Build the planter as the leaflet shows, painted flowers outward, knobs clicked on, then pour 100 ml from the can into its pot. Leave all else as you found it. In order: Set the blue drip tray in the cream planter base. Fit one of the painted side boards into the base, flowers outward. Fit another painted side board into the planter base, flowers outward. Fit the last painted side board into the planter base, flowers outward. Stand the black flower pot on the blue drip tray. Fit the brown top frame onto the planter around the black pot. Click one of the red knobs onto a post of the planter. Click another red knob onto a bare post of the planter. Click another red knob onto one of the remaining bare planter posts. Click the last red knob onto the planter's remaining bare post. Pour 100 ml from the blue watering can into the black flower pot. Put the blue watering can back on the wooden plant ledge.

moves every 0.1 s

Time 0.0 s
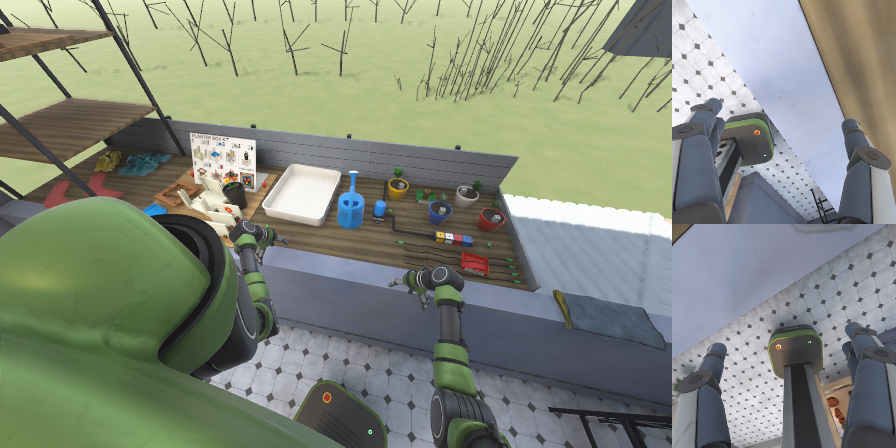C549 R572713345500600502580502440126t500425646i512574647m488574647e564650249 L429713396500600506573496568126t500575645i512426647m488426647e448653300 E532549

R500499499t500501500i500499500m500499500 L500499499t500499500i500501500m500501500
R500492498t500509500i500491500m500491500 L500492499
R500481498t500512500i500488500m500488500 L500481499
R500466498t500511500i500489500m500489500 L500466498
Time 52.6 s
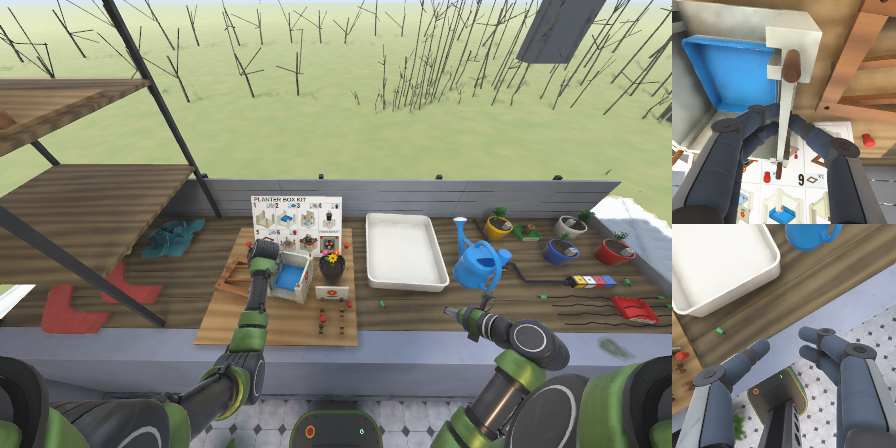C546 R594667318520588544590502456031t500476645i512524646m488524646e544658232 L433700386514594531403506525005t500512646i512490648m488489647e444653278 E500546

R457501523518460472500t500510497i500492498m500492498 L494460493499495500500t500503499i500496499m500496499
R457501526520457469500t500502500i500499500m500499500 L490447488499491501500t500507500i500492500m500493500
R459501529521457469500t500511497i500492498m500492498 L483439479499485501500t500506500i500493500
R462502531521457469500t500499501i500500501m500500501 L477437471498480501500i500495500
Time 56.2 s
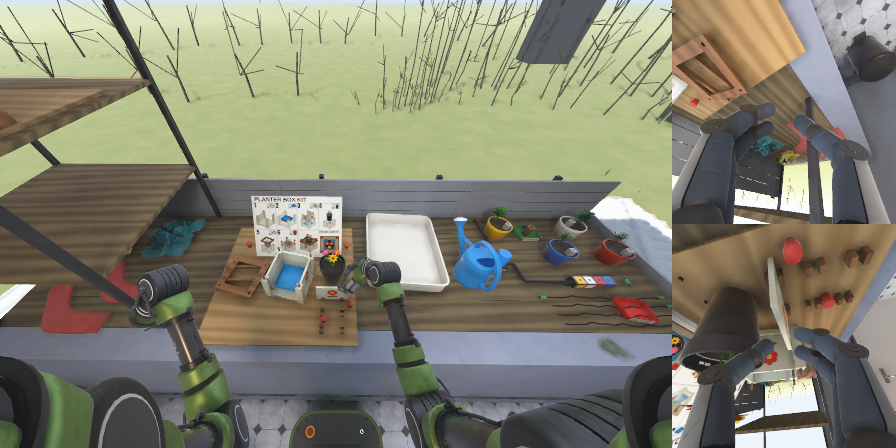C546 R507695362445583502491496400022t500480645i512519647m488519647e553658258 L376667321474591531433506426020t500519645i512482647m488482647e440659253 E500546

R495522502505488490500
hold
hold
hold
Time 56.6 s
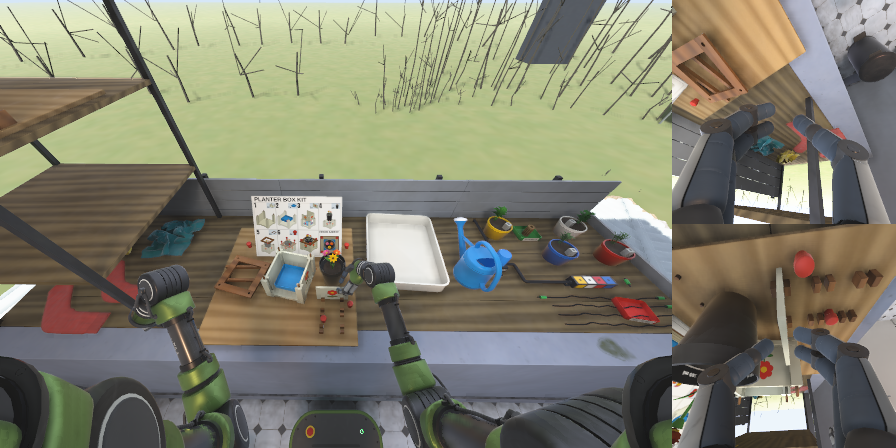C546 R506699362450587500498500400022t500480645i512519647m488519647e553658260 L376667321474591531433506426020t500519645i512482647m488482647e440659253 E500546

hold
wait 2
R501508499
R501516499
R501522498
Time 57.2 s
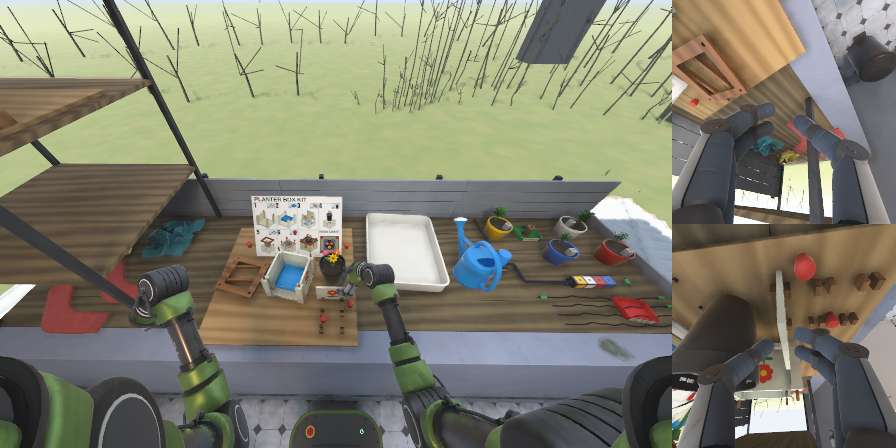C546 R507702362450587500498499400022t500480645i512519647m488519647e553658260 L376667321474591531433506426020t500519645i512482647m488482647e440659253 E500546

R501522499
R501516498
R500509499
R500503499501501500500
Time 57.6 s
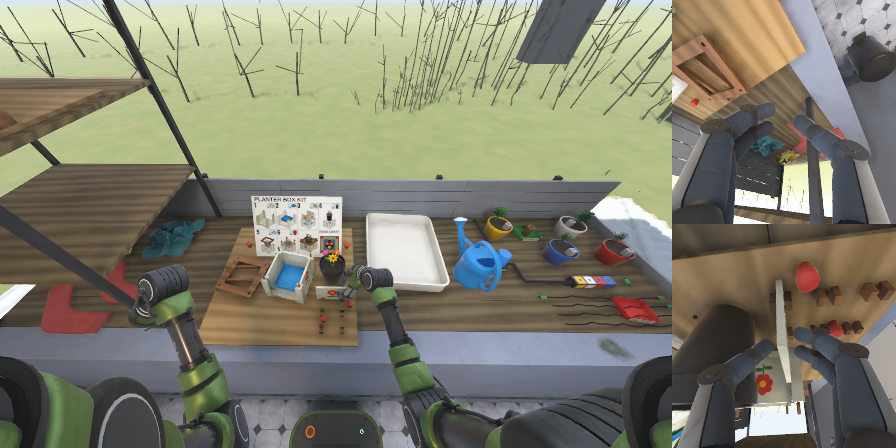C546 R506707362450587500498499400022t500480645i512519647m488519647e553658260 L376667321474591531433506426020t500519645i512482647m488482647e440659253 E500546

hold
hold
hold
Rt500504500i500496500m500496500
Ri500495500m500495500
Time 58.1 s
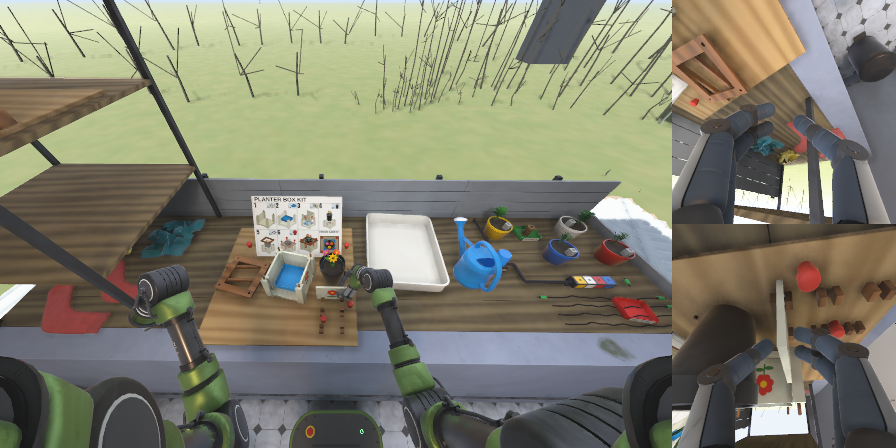C546 R506707362450587501497500400021t500480645i512518647m488518647e553658259 L376667321474591531433506426020t500519645i512482647m488482647e440659253 E500546

Rt500504500i500495500m500495500
Rt500504500i500495500m500495500
Rt500504500i500495500m500495500
Rt500504500i500495500m500495500
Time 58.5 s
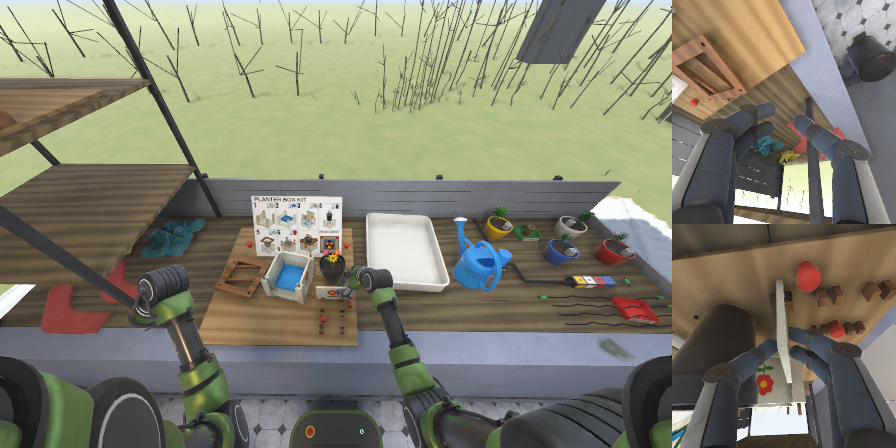C546 R506707362450587501497500400010t500486645i512512647m488512647e553658259 L376667321474591531433506426020t500519645i512482647m488482647e440659253 E500546

Rt500504500i500495500m500495500
Rt500504500i500494500m500494500
R501500499t500503499i500497499m500497499
Rt500510495i500492496m500492496
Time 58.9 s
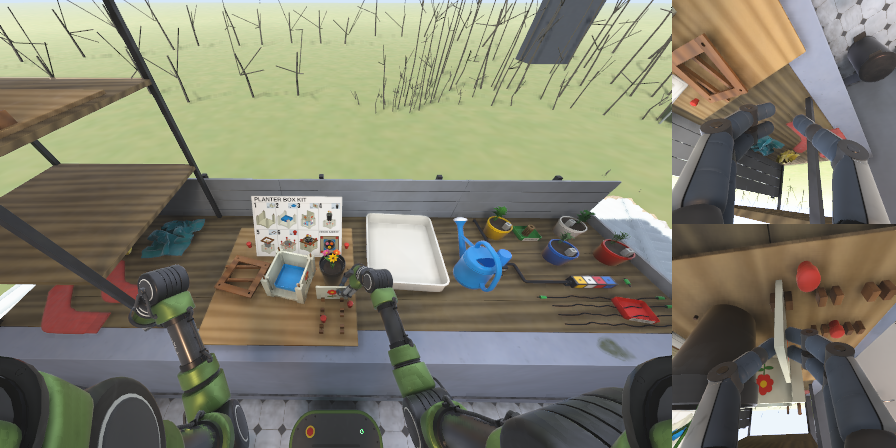C546 R506707362450587501497500400005t500487646i512509648m488509648e553658260 L376667321474591531433506426020t500519645i512482647m488482647e440659253 E500546

Rt500517491i500488493m500488493
Rt500518490i500486493m500486493
Rt500518491i500486493m500485493
Rt500517492
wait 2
R501487499
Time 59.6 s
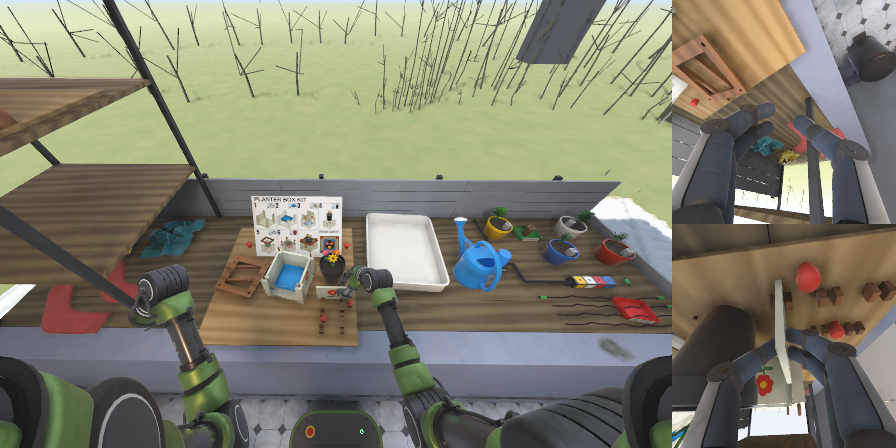C546 R506707362450587501498500400002t500489644i512508646m488509646e553658259 L376667321474591531433506426020t500519645i512482647m488482647e440659253 E500546

R500473499
R497456499
R493445499500501500500
R484435499500503500500
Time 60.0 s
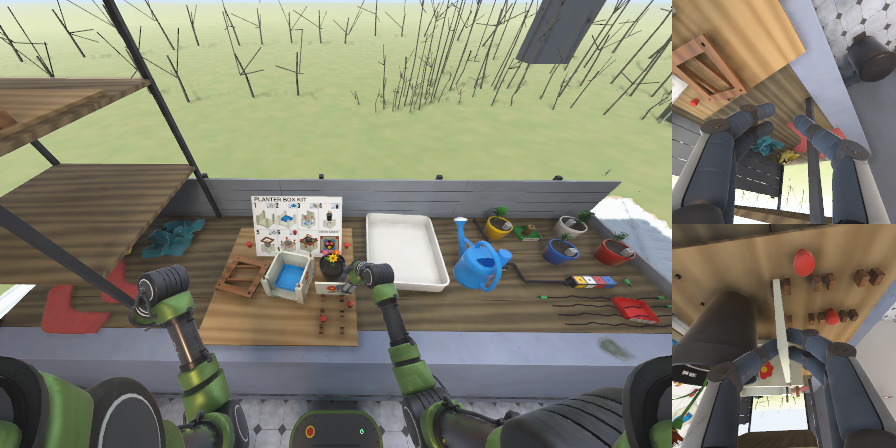C546 R506697362450587502497500400002t500489644i512508646m488509646e552658260 L376667321474591531433506426020t500519645i512482647m488482647e440659253 E500546

R476428498500505500500
R468425498500507500500
R462426498500507500500
R453433498500508500500
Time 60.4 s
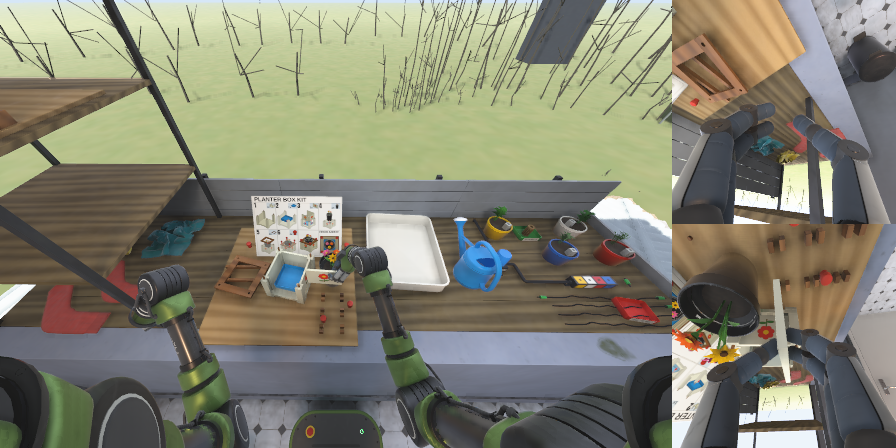C546 R497675362451587505491500400002t500489644i512508646m488509646e549657265 L376667321474591531433506426020t500519645i512482647m488482647e440659253 E500546

R443445498500508500500
R432465497500508501500
R424485497500508501500
R424504497500507501500
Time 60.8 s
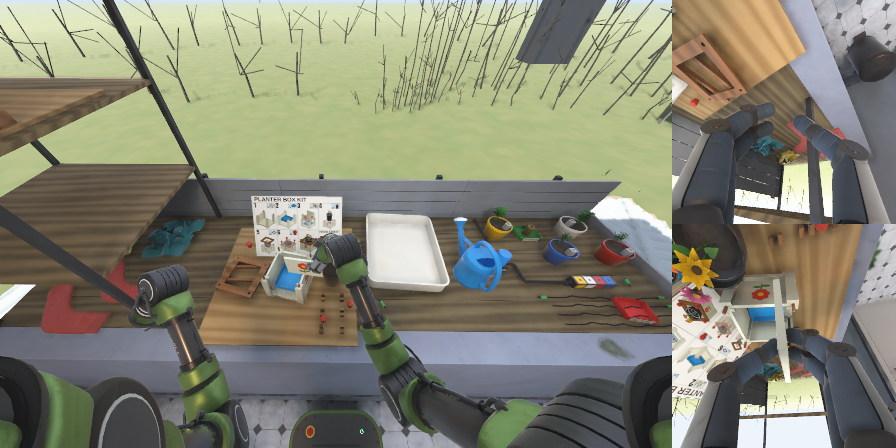C546 R478662362451587509483500402002t500489644i512508646m488509646e540653273 L376667321474591531433506426020t500519645i512482647m488482647e440659253 E500546

R430516497500506501500
R446522498500505501500
R464522498
R481516498
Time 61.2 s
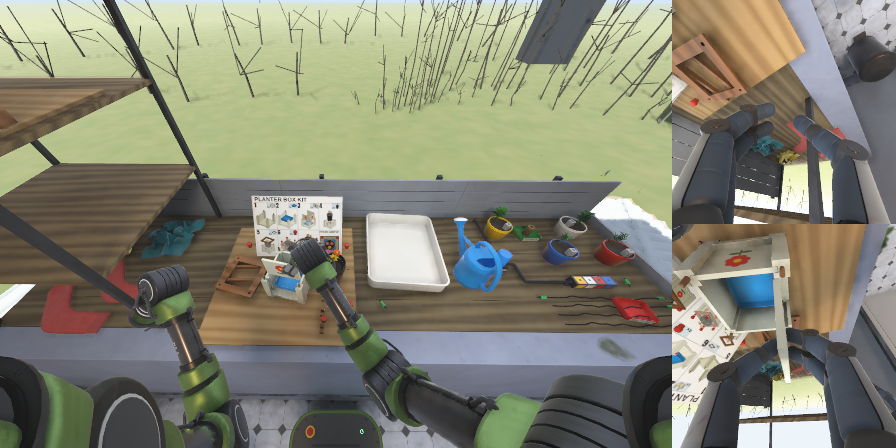C546 R459667362452587511477500403002t500489644i512508646m488509646e532650275 L376667321474591531433506426020t500519645i512482647m488482647e441659253 E500546

hold
hold
hold
hold
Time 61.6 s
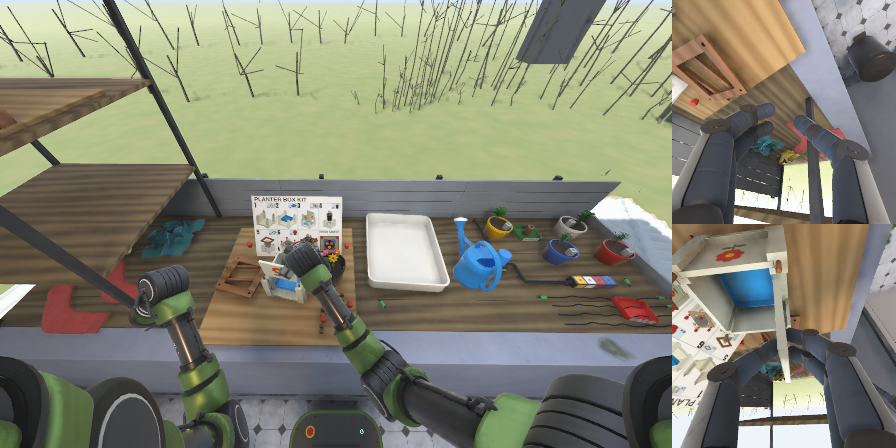C546 R457670362451587512476500403002t500489644i512508646m488509646e531650275 L376667321474591531433506426020t500519645i512482647m488482647e440659253 E500546

hold
R501500499499499501500
R501502499497499502500
R502506499497499503500
R503510499497499504500
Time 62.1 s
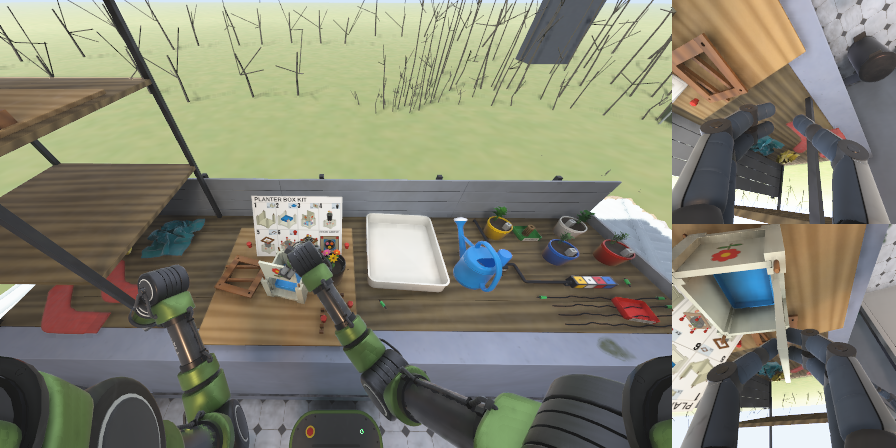C546 R456671362450586509477497403002t500489644i512508646m488509646e531650275 L376667321474591531433506426020t500519645i512482647m488482647e441659253 E500546

R504513498499499505500
R504514498500499505500
R503510498
hold
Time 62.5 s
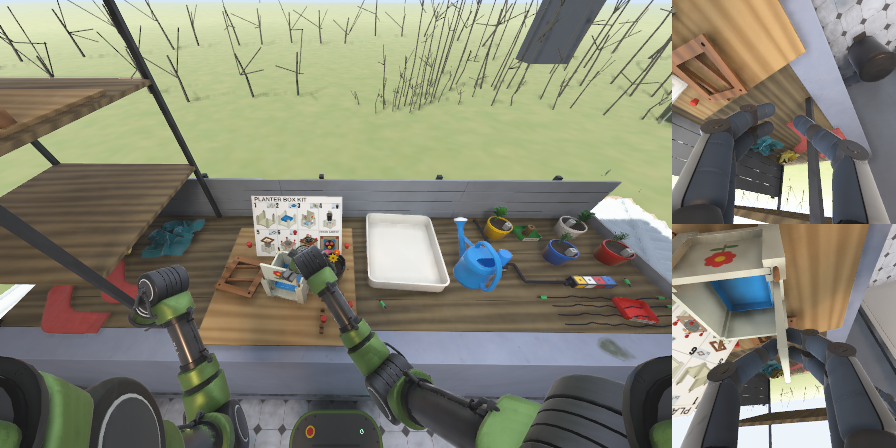C546 R457675362446584508478496402002t500489644i512508646m488509646e534651273 L376667321474591531433506426020t500519645i512482647m488482647e440659253 E500546

hold
hold
hold
R501501499
R501502499
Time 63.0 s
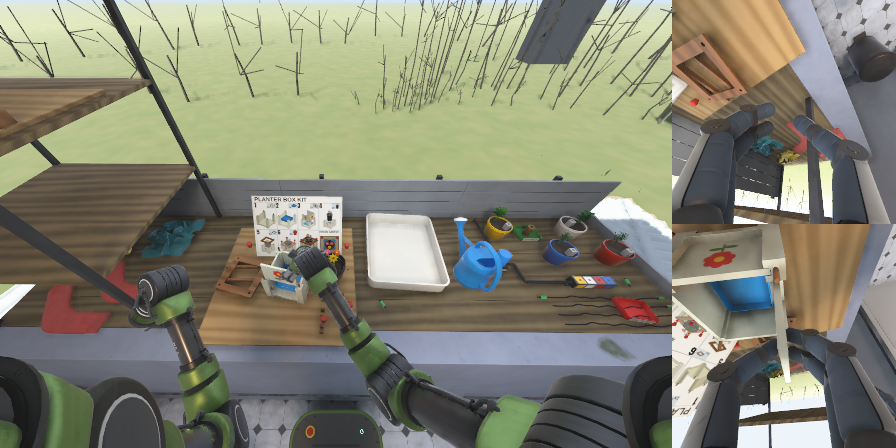C546 R457675362446583508478496402002t500489644i512508646m488509646e534652273 L376667321474591531433506426020t500519645i512482647m488482647e441659253 E500546

R501503499
R501503499
R501503499
R501503499
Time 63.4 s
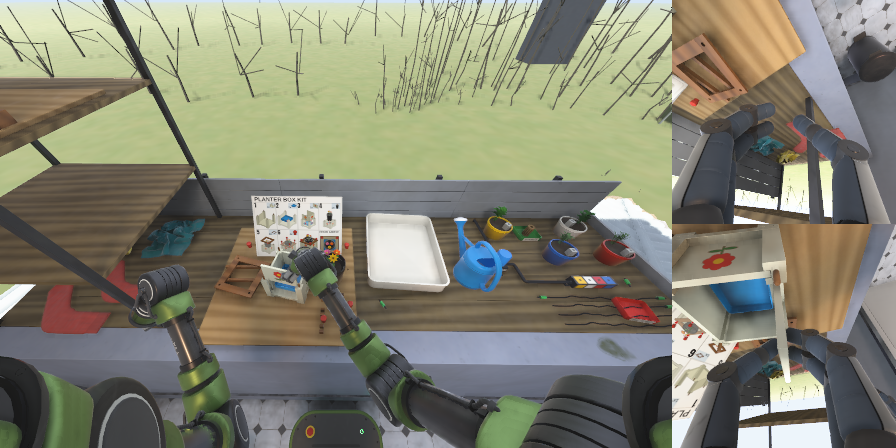C546 R457677362446583508478496402002t500489644i512508646m488509646e534652273 L376667321474591531433506426020t500519645i512482647m488482647e441659253 E500546

R502502498
R503501498500500500500
R502501498499500499500
R501501499499500498500
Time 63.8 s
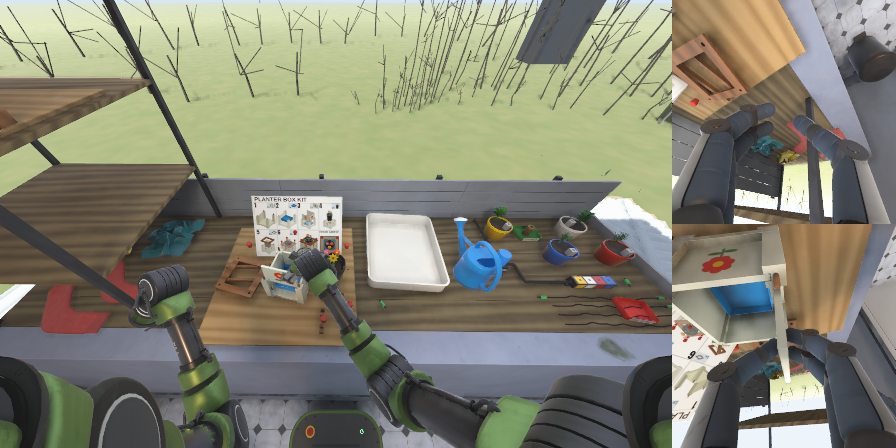C546 R457678361446584508478495402002t500489644i512508646m488509646e534652273 L376667321474591531433506426020t500519645i512482647m488482647e440659253 E500546

R499502500499500497500
R498503500499500497500
hold
hold
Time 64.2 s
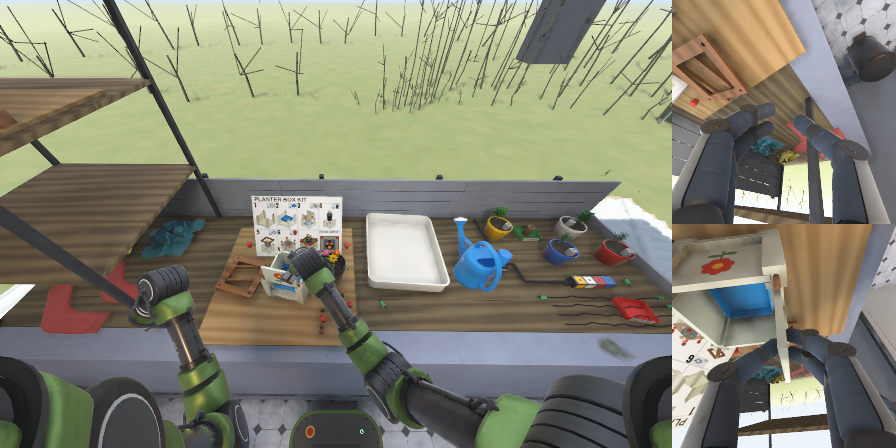C546 R457679362448585507478495403002t500489644i512508646m488509646e533651274 L376667321474591531433506426020t500519645i512482647m488482647e441659253 E500546

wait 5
R501498499
hold
hold
R501508498t500516493m500484493
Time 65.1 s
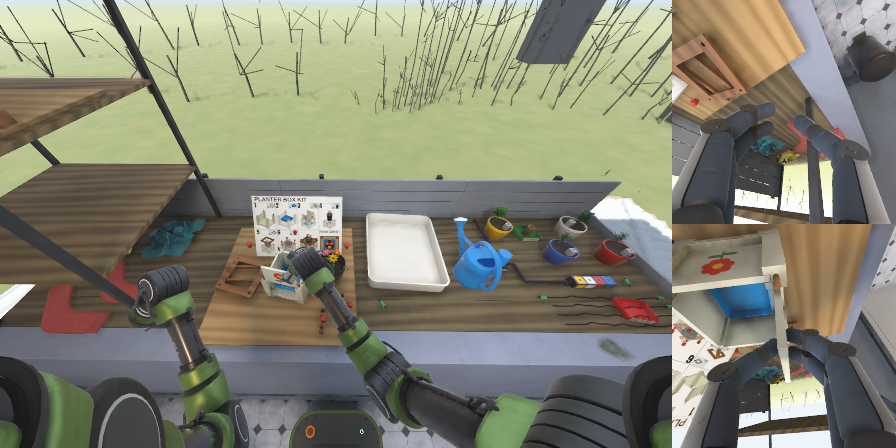C546 R457679362449586507478495403002t500489644i512508646m488509646e533651274 L376667321474591531433506426020t500519645i512482647m488482647e441659253 E500546

R501518498
R502529498
R501535499
R502538499
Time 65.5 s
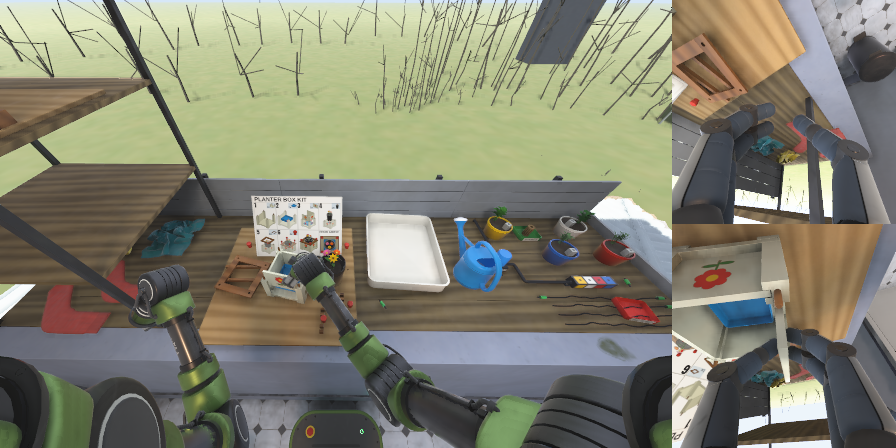C546 R457686362449586507478495403002t500489644i512508646m488508647e534652273 L376667321474591531433506426020t500519645i512482647m488482647e441659253 E500546

R501538499
R501533499
R501527499
R501520499
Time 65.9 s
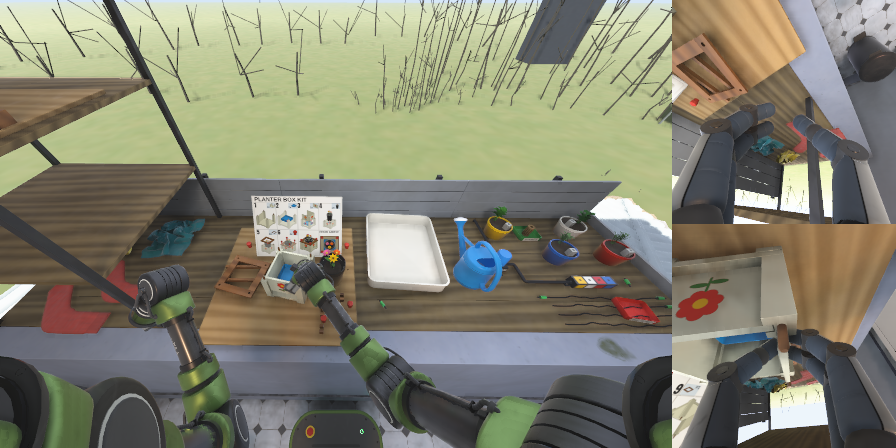C546 R457698362449586507478495403002t500489644i512508646m488509647e534652272 L376667321474591531433506426020t500519645i512482647m488482647e441659253 E500546

R501515498
R501509499
hold
hold
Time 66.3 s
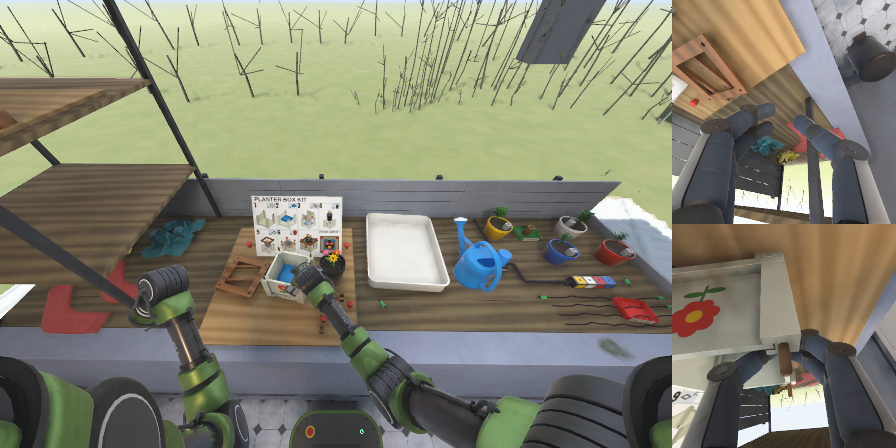C546 R457701362449585507478495403002t500489644i512508646m488509647e534652272 L376667321474591531433506426020t500519645i512482647m488482647e440659253 E500546

R502500499
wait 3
Rt500512495i500489496m500488494
Rt500504498i500496498m500496498
Rt500499500i500501500m500501500
Rt500498500i500502500m500502500
Rt500497500i500503500m500503500
Rt500496500i500504500m500504500
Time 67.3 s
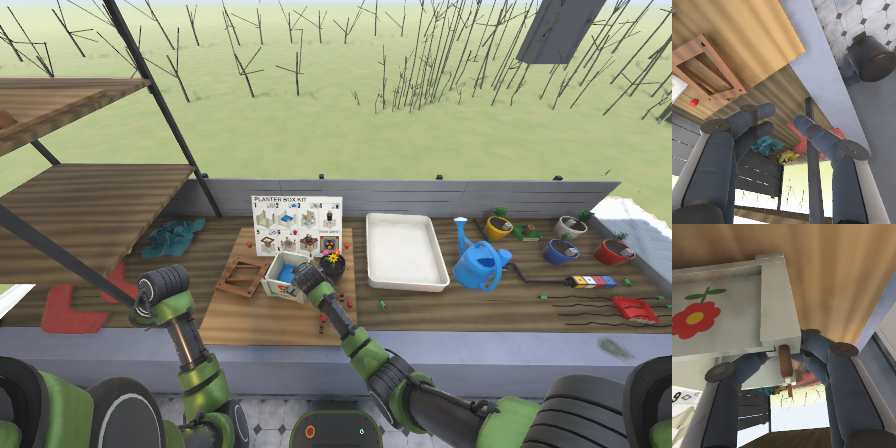C546 R457701362449586507478495403007t500487645i512511646m488511647e535652272 L376667321474591531433506426020t500519645i512482647m488482647e441659253 E500546

Rt500493500i500507500m500507500
Rt500496501
hold
hold
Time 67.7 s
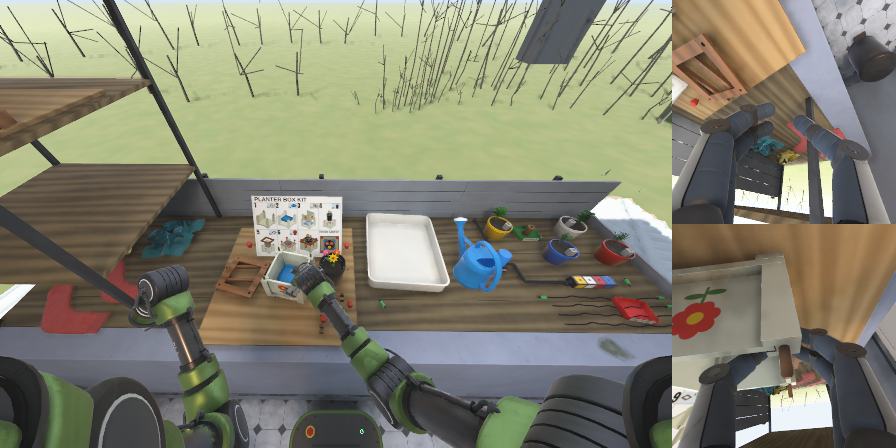C546 R457701362449586507478495403019t500481645i512517646m488517647e535652272 L376667321474591531433506426020t500519645i512482647m488482647e441659253 E500546

R500498499
R500494499
R501489499
R501482499
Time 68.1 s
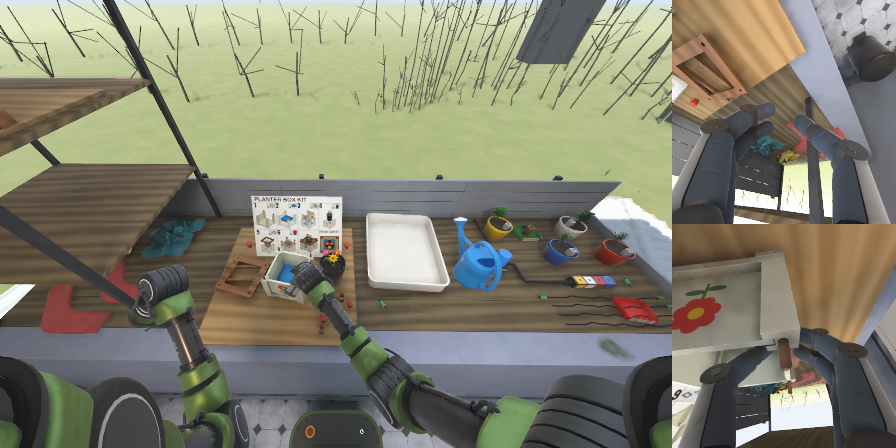C546 R457699362449585507478495403019t500481646i512518647m488518647e534652272 L376667321474591531433506426020t500519645i512482647m488482647e441659253 E500546

R501477499t500499500
R501475499
R501477499
R501484498
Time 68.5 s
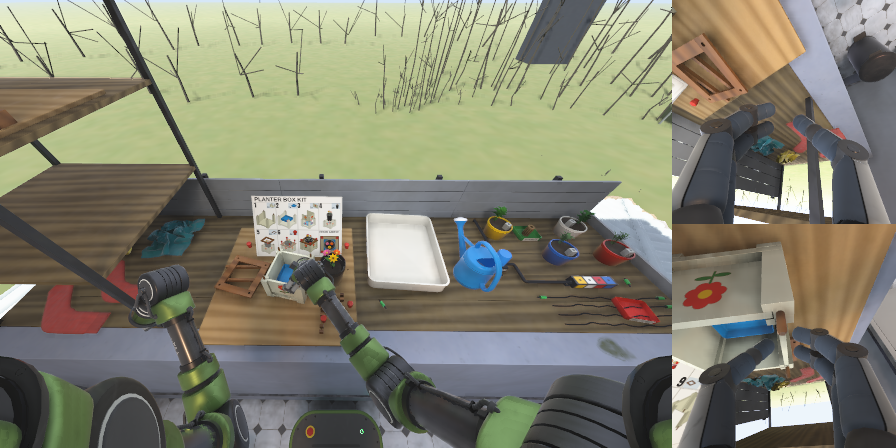C546 R457692362449586507478495403020t500481646i512518647m488518647e534652272 L376667321474591531433506426020t500519645i512482647m488482647e441659253 E500546

R501491498
hold
R501498499
hold
hold
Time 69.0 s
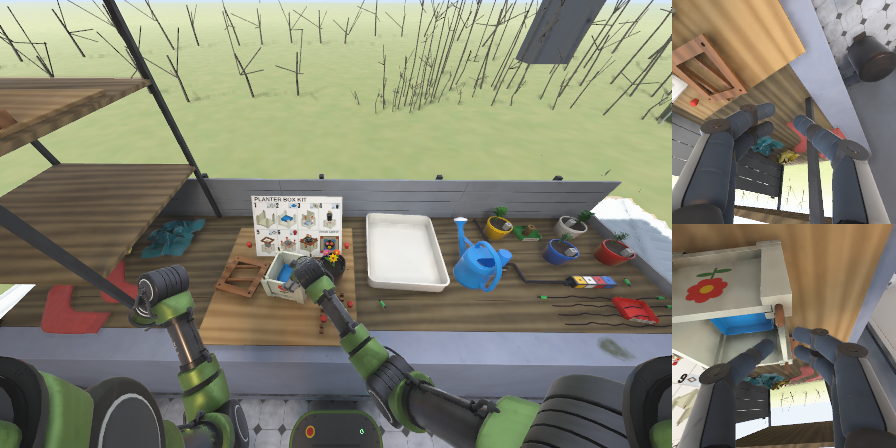C546 R457691362449586507478495403020t500480646i512518647m488518647e534652272 L376667321474591531433506426020t500519645i512482647m488482647e441659253 E500546

R505496500498506506500t500492500i500508500m500508500
R509492500495513513500t500484500i500517500m500517500
R514487500490522523500t500477500i500524500m500524500
R518483501485529530500t500473500i500528500m500528500
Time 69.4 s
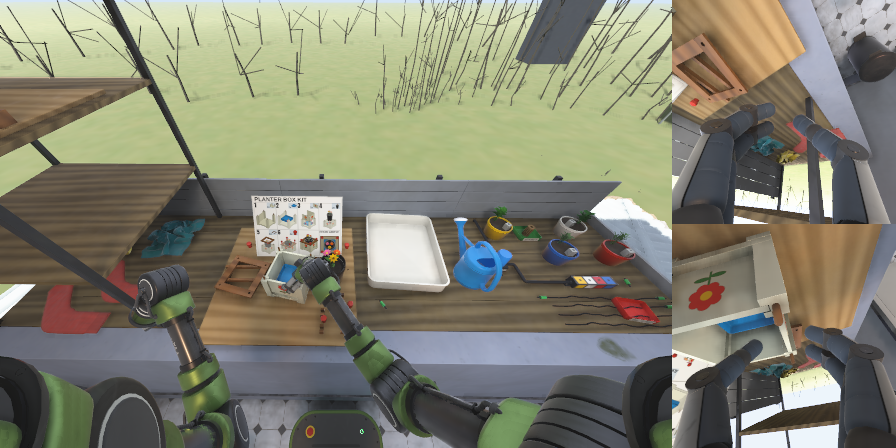C546 R459689362438578510466485407055t500463646i512535647m488535647e537653271 L376667321474591531433506426020t500519645i512482647m488482647e441659253 E500546

R521481501481533536500t500472500i500529500m500529500
R522479502478535539500t500472500i500528500m500525500
R522479502476535539500t500475499i500523500m500522500
R522478502476534538500t500483499i500514500
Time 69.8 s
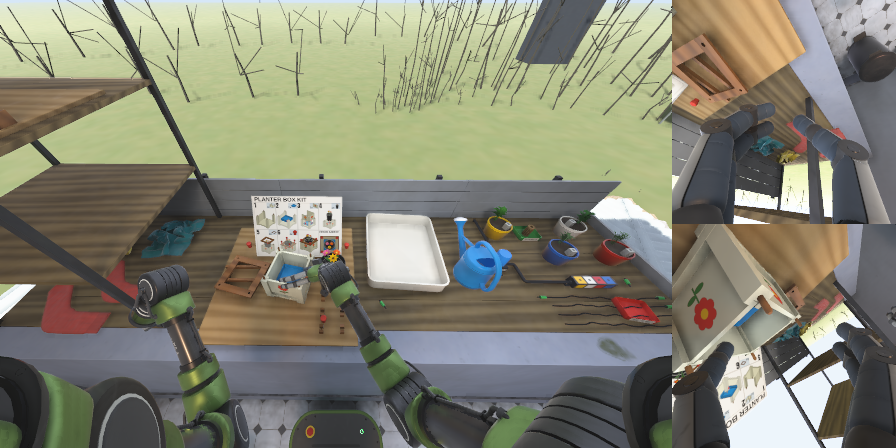C546 R464682363417552522449448431120t500430646i512568647m488566648e543656265 L376667321474591531433506426020t500519645i512482647m488482647e440659253 E500546

R521479501476533537500i500509499m500511499
R520480501476531535500
R520483501475529534500
R521486502475528532500
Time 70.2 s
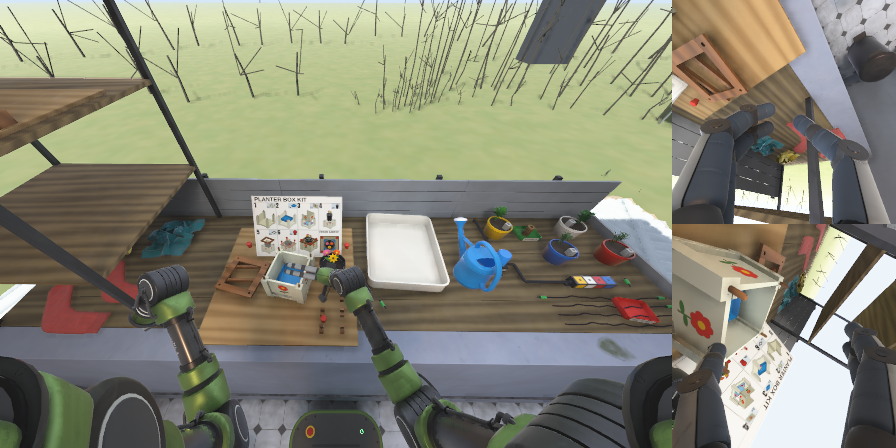C546 R470675364413527541458416466126t500425645i512573647m488574647e549658259 L376667321474591531433506426020t500519645i512482647m488482647e440659253 E500546

R523492502474527530500i500501500
R524496502474526529500
R524499502474526528500
R524499502474525527500
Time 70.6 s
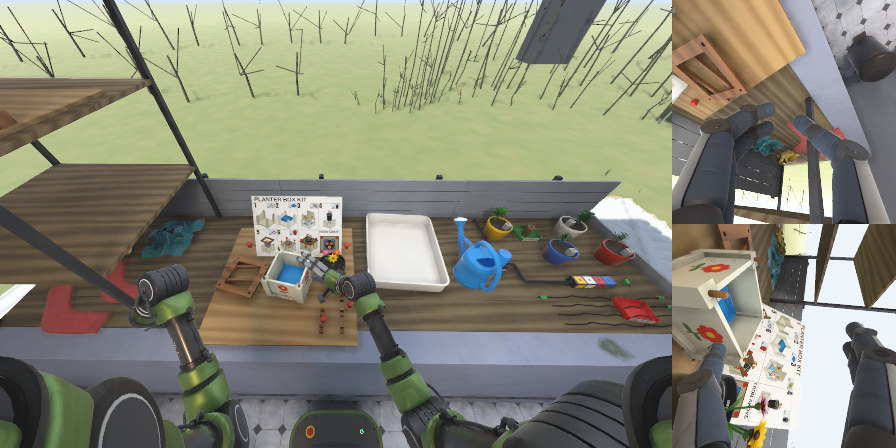C546 R476674366419516557478402496126t500425645i512574647m488574647e552659254 L376667321474591531433506426020t500519645i512482647m488482647e440659253 E500546

R524499502474525526500
R524499502474524526500
R525500503473524526500
R524501503472524526500
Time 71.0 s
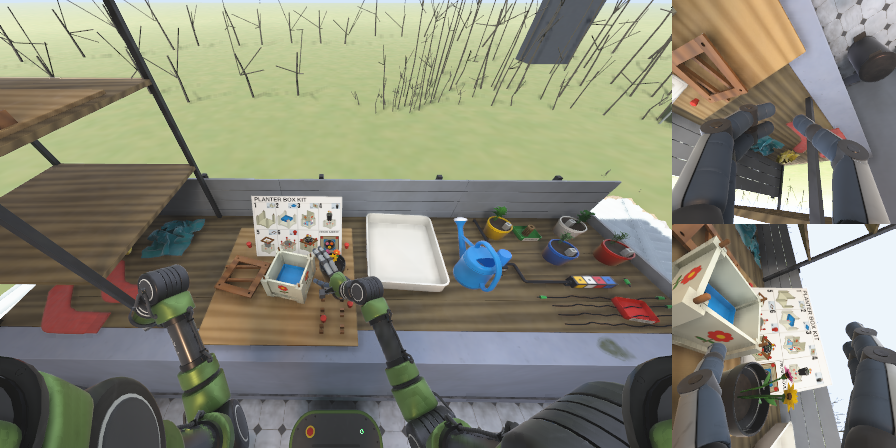C546 R485674367434514574513405529126t500425645i512574647m488574647e554659251 L376667321474591531433506426020t500519645i512482647m488482647e440659253 E500546

R524502503471524526500
R523505503470524526500
R523510503468525527500
R523513503465525527500
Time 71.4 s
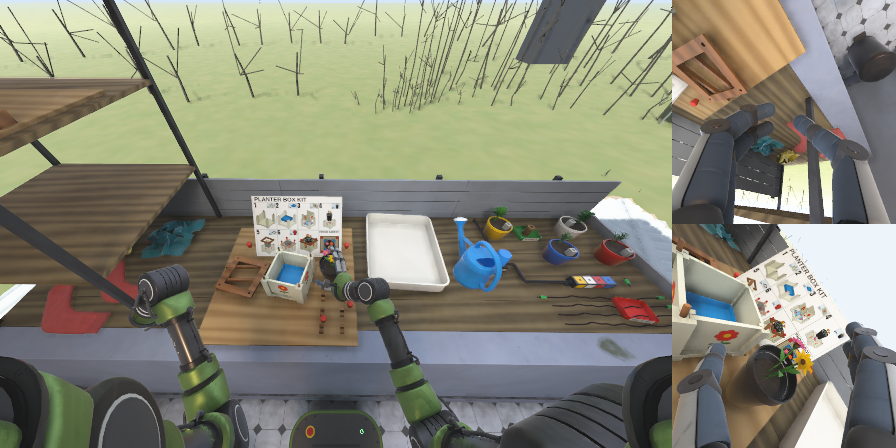C546 R491675369448522583544423547126t500425645i512574647m488574647e554659249 L376667321474591531433506426020t500519645i512482647m488482647e440659253 E500546

R523516503462526528500
R523517504460526529500
R523518504459526529500
R522518504461525527500
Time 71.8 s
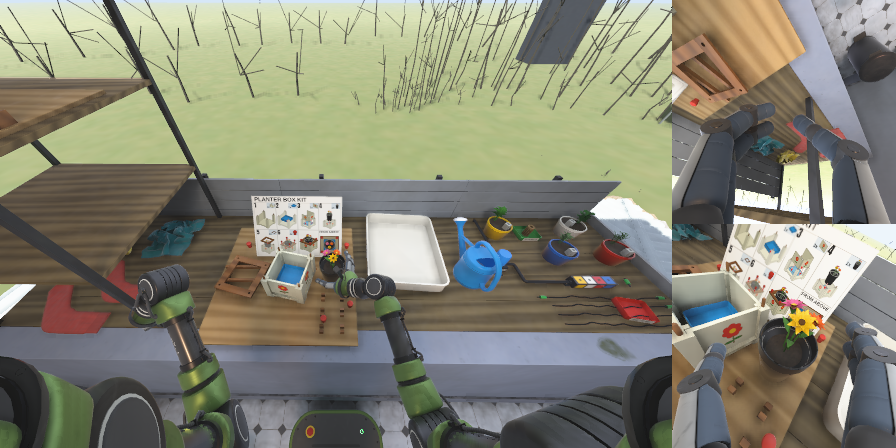C546 R499682370463546581579470554126t500425645i512574647m488574647e554659251 L376667321474591531433506426020t500519645i512482647m488482647e440659253 E500546

R519515504466521522500
R515511503474517517500
R509506501484510511500
hold
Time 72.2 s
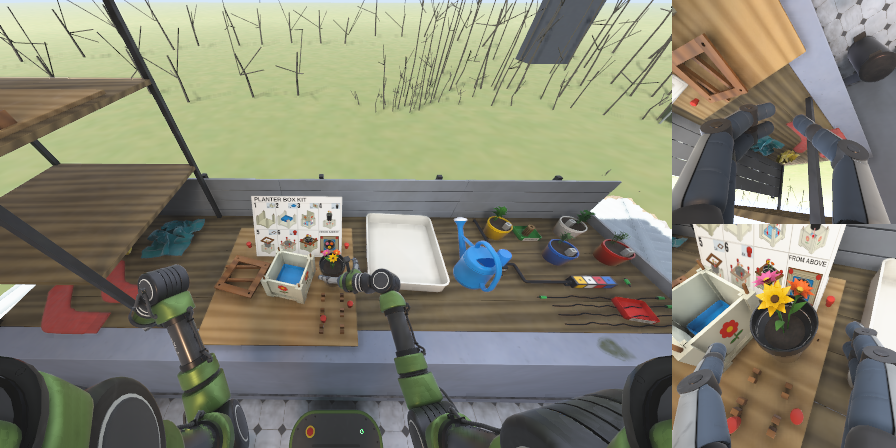C546 R504686371467560572590498544126t500425645i512574647m488574647e554659254 L376667321474591531433506426020t500519645i512482647m488482647e440659253 E500546

R502500499497502502500
hold
hold
hold
R498505505
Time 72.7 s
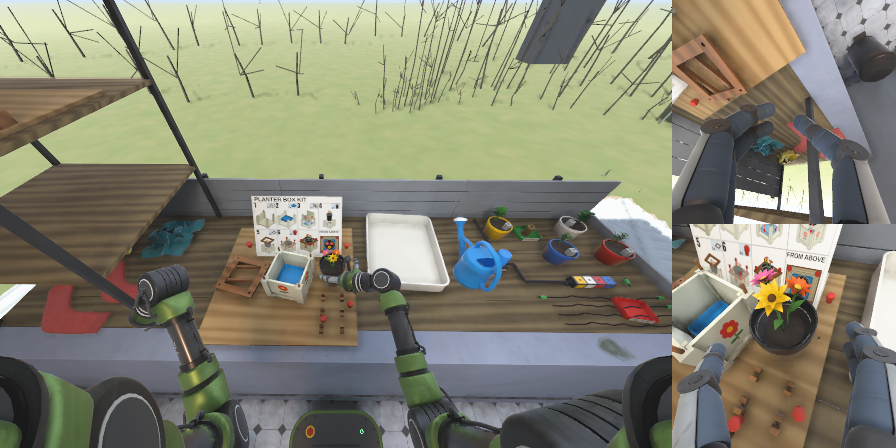C546 R504686371467562571591500542126t500425645i512574647m488574647e554659254 L376667321474591531433506426020t500519645i512482647m488482647e440659253 E500546

R495510511
R492516518
R490518522
R489520523
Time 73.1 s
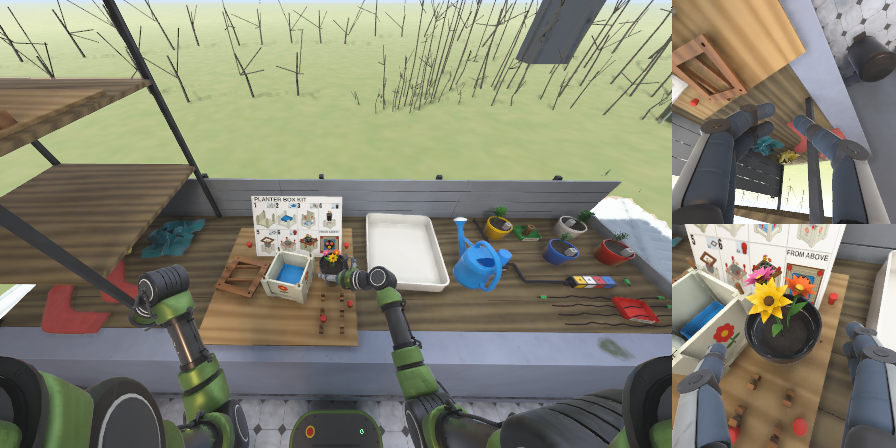C546 R502689375467562571591500542126t500425645i512574647m488574647e553658259 L376667321474591531433506426020t500519645i512482647m488482647e440659253 E500546

R489520523
R490518521
R492515517
R495510511
